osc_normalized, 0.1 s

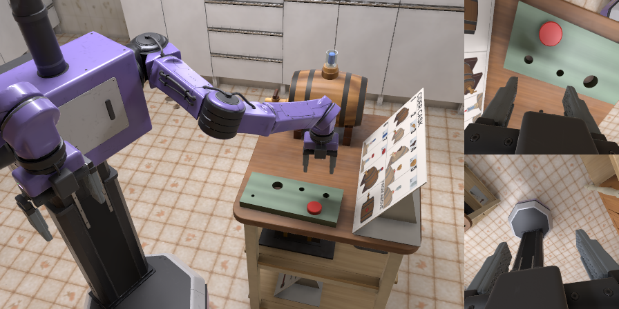R 381 -186 535, 0 0 -100, 0 -100 0, 94. L 443 503 146, 0 0 -100, -84 -55 0, 66. Base. Camera 934 -327 1098, -53 51 -68, 74 67 -7

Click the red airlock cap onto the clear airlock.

[0.000, 0.000, 0.000, 0.000, 0.000, 0.000, -1.00, 0.050, -0.088, -0.104, 0.000, 0.000, 0.000, -0.41, 0.000, 0.000, 0.000]
